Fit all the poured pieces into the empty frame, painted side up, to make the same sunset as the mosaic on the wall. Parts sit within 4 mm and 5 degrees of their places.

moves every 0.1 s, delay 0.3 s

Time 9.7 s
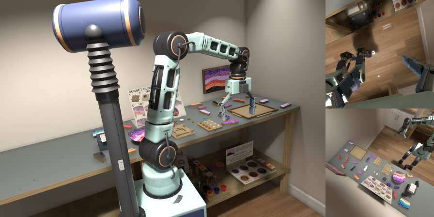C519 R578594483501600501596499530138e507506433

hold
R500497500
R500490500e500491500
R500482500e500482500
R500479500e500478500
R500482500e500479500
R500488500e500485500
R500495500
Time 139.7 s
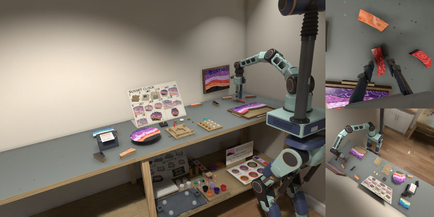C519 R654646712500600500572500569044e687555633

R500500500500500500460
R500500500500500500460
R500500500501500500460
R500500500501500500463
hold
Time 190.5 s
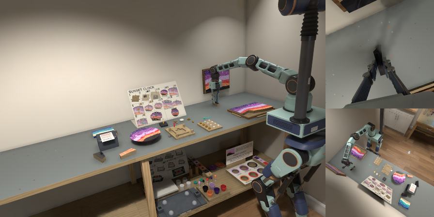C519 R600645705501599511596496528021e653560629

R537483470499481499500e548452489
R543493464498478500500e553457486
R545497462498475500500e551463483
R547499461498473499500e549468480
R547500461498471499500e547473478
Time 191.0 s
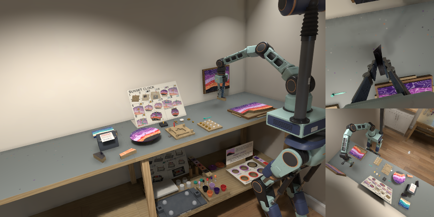C519 R613632695499599511586495551021e668540625

R547501461498470499500e545477476
R547500461499469499500e544480474
R546500462499470500500
R547500462499470500500
R546500462500471500500
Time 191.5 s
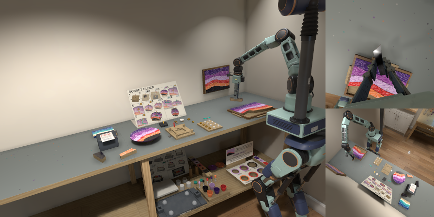C519 R639631675496600508548495587021e694523614

R546500462500471500500
R546500462500473500500e539494463
R546500463500475500500
R546503463500478501500
R544506465500481501500
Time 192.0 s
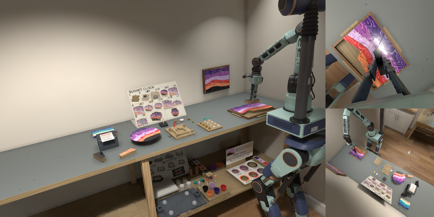C519 R665631655492599506495493600021e716514596

R532510475500487500500
R518515485
R507513494499498499500
R502506499
hold
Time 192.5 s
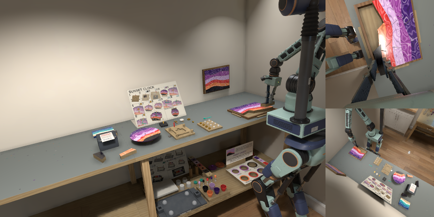C519 R687635638489599504463492592021e733513576

hold
R500500500
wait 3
R501501500
R501503501501500501500
R501504501
R501505500
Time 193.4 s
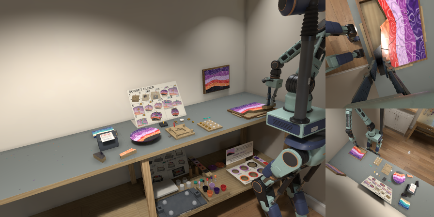C519 R688638637490599504462493592021e734514577

R500506500
R499505500500501500500
R498504500
R498504500
R499505500
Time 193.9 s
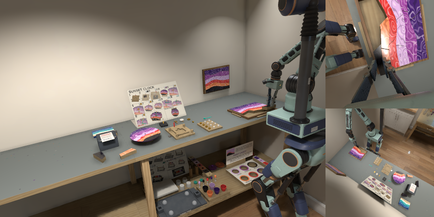C519 R689640638489599504462492592021e735515578

R500506500
R500506500
R500505500
R501503500
hold
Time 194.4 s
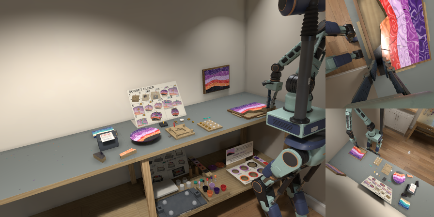C519 R688643638489599504463492592021e735516580

R501501500
hold
hold
R500500501500500500510
R500500501500500500508
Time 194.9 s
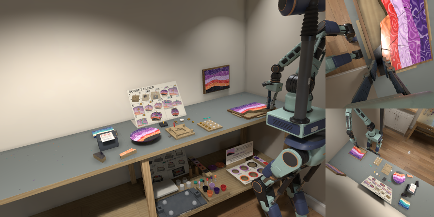C519 R688644638489599504463492592021e735516581

hold
hold
hold
hold
hold
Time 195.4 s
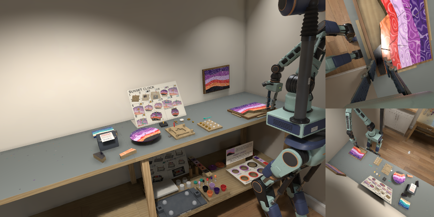C519 R688644638489599504463492592030e735516582

hold
R500494500
R498488499500501500500
R486481493499507500500e489487491
R471478488498514500516e477480492
R457485483497523499500e462476498
R447494478496530500500e451477505
R442498476496534500500e446479506
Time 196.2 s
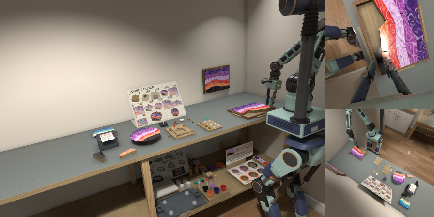C519 R684638636489599504469492595030e733513579

R442498476496537500500
R441499476495540501500
R442499477495542501500
R442499477496544500500
R442498477496545500500
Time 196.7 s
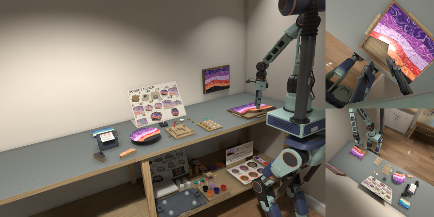C519 R655635623493600504529498596046e706501579

R442498477497545500500e464502508
R441499477497546500500
R440500476497546500500
R440499476497545500500
R441498476498543500500
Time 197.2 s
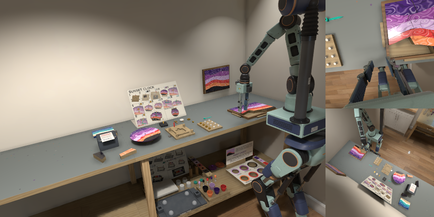C519 R624634609496600502590503544046e682499580

R441499476499541499500
R440499476499539499500e459514503
R440499476499537500500
R443499478500532500500
R446498478500526500500
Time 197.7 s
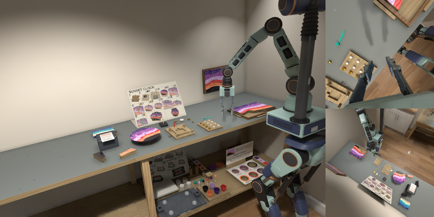C519 R596633597499600501596501473046e660504582

R456499482500517500500
R471499488500507501500
R486499494500502501500
R495500499
hold
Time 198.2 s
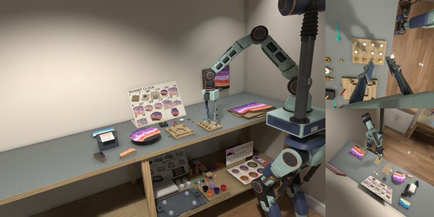C519 R565633584501600500568499427046e638513580

hold
hold
B500501500
B500503500
B500506500
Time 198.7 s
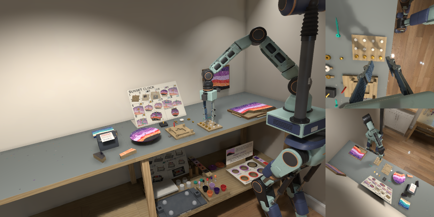C519 R563633583500600500568500426046e636514579

B500509500
B500511500
B500513500
B500516500
B500518500
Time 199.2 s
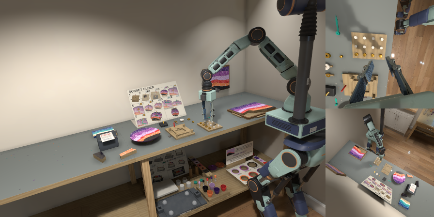C519 R560633582500600500568500426046e634514579

B500520500
B500522500
B500524500
B500526500
B500528500
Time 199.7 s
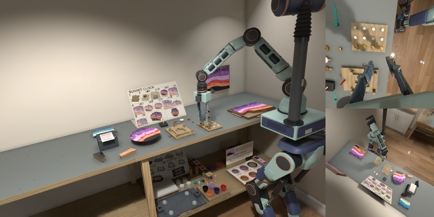C519 R551633578500600500568500426046e626514575

B500530500
B499532500
B499534500
B500535499
R500500500 B500535499
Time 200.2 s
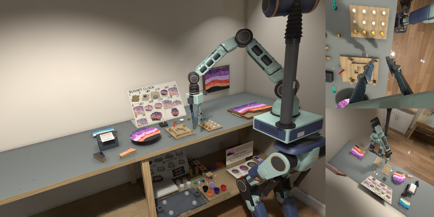C519 R538633572500600500568500426046e613514569

B500536500
B500538500
B500538500
B500539500
B500539500
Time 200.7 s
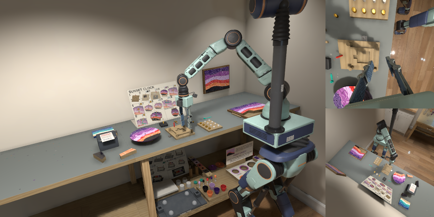C519 R520632564500600500568500426046e595514561

B500541500
B500540500
B500541500
B499540500
B499540500
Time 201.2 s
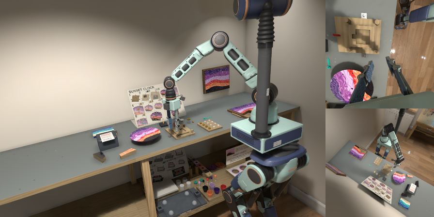C519 R500632555500600500568500426046e576514553

B500540500
B500538500
B500538499
B500538499
B500536500
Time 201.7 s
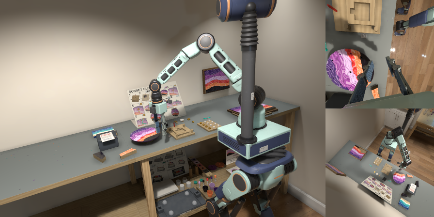C519 R481632546500600500568500426046e556514544

B500535500
B500534500
B500533500
B500531500
B500530500
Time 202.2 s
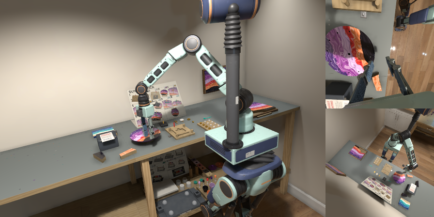C519 R463632538500600500567500426046e538514536

B499528500
B499526500
B500524500
B500522500
B500520500
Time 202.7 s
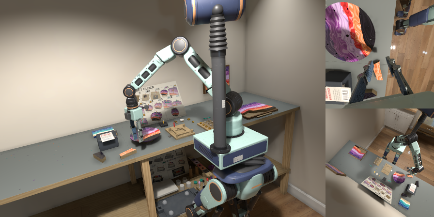C519 R448633531500600500567500426046e522514529

B500517500
B500515500
B500513500
B500511500
B500508500
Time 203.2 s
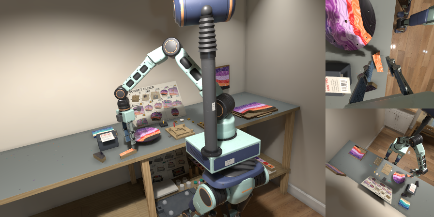C519 R438633527500600500567500426046e512514524

B500506500
hold
hold
hold
R499507500
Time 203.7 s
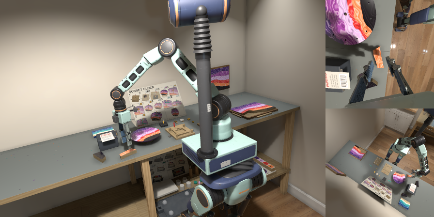C519 R433633525500600500567500426046e507514522

R497515501
R496523501
R496526501
R497523501
R498518500
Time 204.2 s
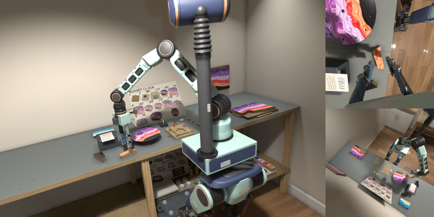C519 R432637525500600500567500426046e505516522

R499511500
R500506501
hold
hold
R500499500500500500460
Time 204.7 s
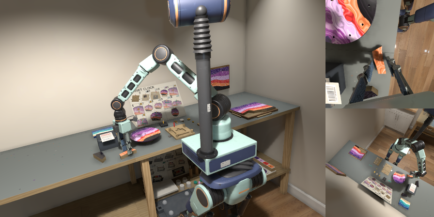C519 R431647526500600500567500426046e499521524

R500500500500500500460
R500500500500500500460
R500500500500500500460
hold
hold
hold
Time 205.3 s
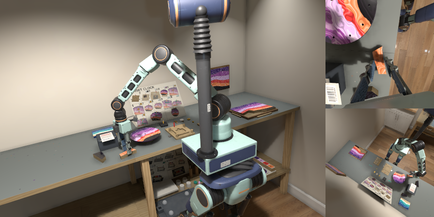C519 R431647526500600500567500426030e499521524

hold
R500494500
R501486500
R504470502
R510457505
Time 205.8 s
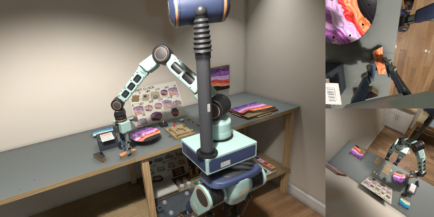C519 R431647526500600500567500426029e499521524

R526459511e535475497
R543472518e541475499
R554485525
R557495526
R558500526500501499500
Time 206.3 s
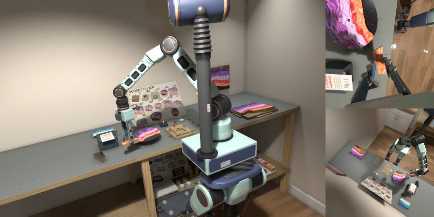C519 R439630529499600500567501426029e510512522

R558500525
R559500526
R558500526
R558500526
R557500525
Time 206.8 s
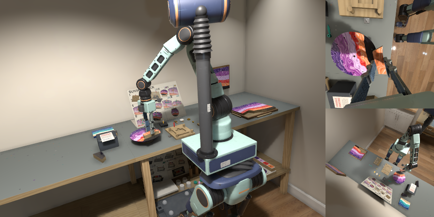C519 R467627543499600500567501426029e531501519

R558500526500501499500
R558500526
R558500527
R557500526
R556500526e517500504
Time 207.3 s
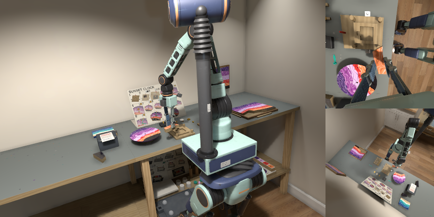C519 R501627560499600500566500425029e544497514

R557500526
R558500526
R558500526500501500500
R557500527
R557500527
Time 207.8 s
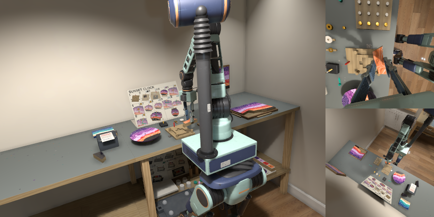C519 R532627575500600500566500425029e553496515

R557500526
R558500527
R557500527
R557500526
R558500527501501499500e527515519
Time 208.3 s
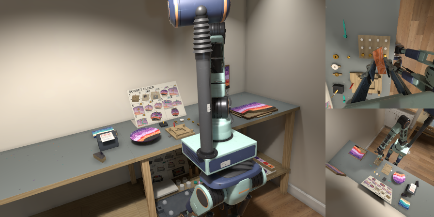C519 R564627590499600499566500424029e562499523

R558500527
R558500527
R557501526
R559501527
R557500527
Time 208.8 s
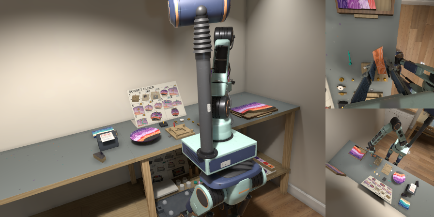C519 R595627605499600499565500424029e576507534

R558500526
R558502526
R554510526501501500500
R548519523
R531525515
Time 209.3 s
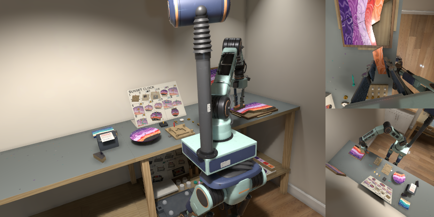C519 R626627620499600499565500424029e590522546

R513525507
R502516503
R500506501
R500501500
hold
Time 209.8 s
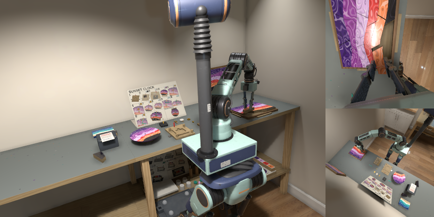C519 R643637629499600499564500423029e601543556

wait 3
R500500501
R502501502500499499500
R503502502
R502504501
R501505500
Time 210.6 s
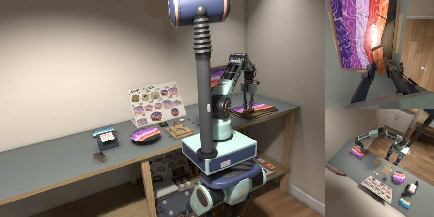C519 R643639629500600500564500423029e601543556

R500505500
R500506500
R500506500
R500506500e503502498
R500506500
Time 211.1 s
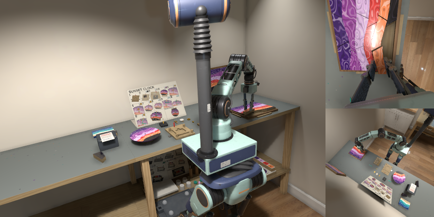C519 R644641630500600500565500424029e602545557

R499504501
R497502503
R496501504
hold
hold
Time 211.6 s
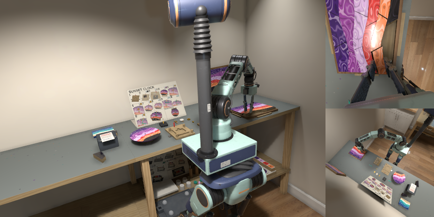C519 R644644630500600500565500424029e603547557

hold
R500500500500500500510
R500500500500500500509
hold
hold
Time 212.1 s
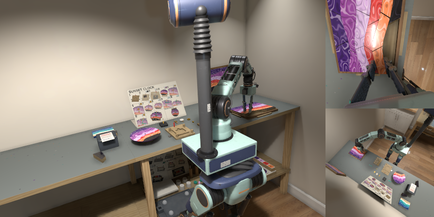C519 R643644631501600500565500424029e602547558

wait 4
R500494500
R499487500
R489475499
R476468497500500501507
R459474495
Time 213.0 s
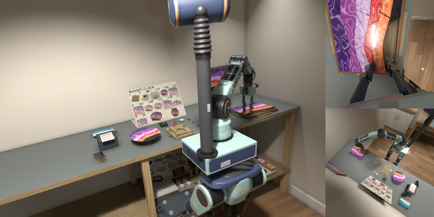C519 R643644631501600500565500424038e602547557

R445487492500501501500
R438496492500501502500
R438498492500501502500
R438500492500501503500
R436500492e478480491
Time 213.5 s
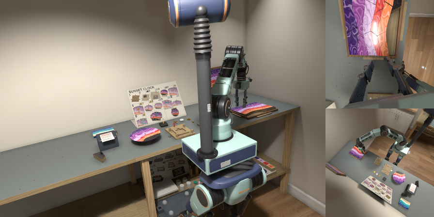C519 R626632628500600501564501424045e593531552

R437499492499501503500
R439499492499501503500
R437500493500501503500
R438499492500501503500
R439499492500501503500
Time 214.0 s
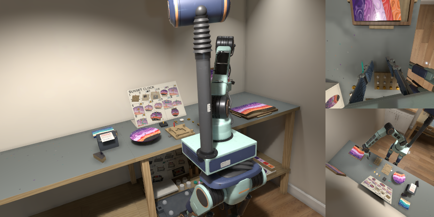C519 R592631623496600501563504422045e580518547

R438499492500501503500
R437499492500501503500
R438500493500501503500
R439500493500502503500e483497499
R437500492500502503500
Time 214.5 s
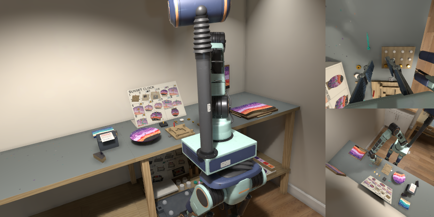C519 R562631618492600502561506421045e566512544

R438499492500501503500
R438499493500501503500
R438499493500501503500
R437500492500501503500
R439500492500501504500
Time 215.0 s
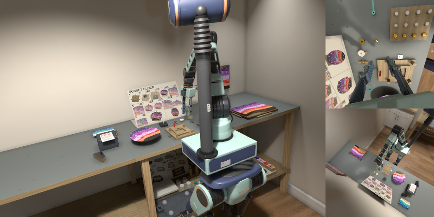C519 R525631612487599502559510420045e555510543

R438500492500501504500
R439499494501501503500
R439499493501501503500e476509504
R438499493500501503500e476511505
R437499493500501503500e473513504
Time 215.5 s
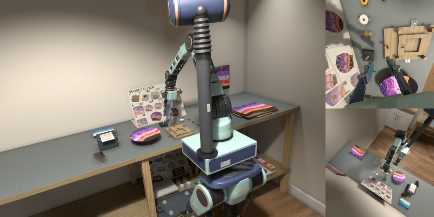C519 R490631607481598502556512418045e541512544

R438500492501501503500e471513503
R439500492501501503500
R437500493500502503500
R438500493500501503500
R438500493501501503500
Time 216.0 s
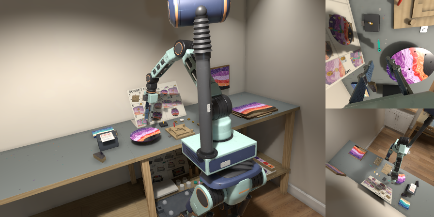C519 R457630602477597503554515417045e526519546

R439499493501501503500
R438500493
R438501493500501502500
R439508493500501503500
R446515495501501503500
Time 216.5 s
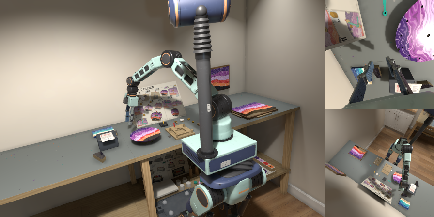C519 R423630597473596503552517416045e507531545

R466521497
R484523499
R496515502
R499506501
R499501500
